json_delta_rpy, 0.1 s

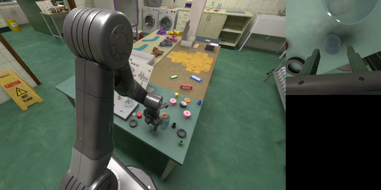R 59 -382 65, 0 0 -100, -97 26 0, 53. Base. Head -52 45. Camera -121 -66 696, 43 -56 -71, -79 -62 0

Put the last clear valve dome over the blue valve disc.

{"arm": {"position": {"x": 0.4, "y": -0.2, "z": -0.6}}}
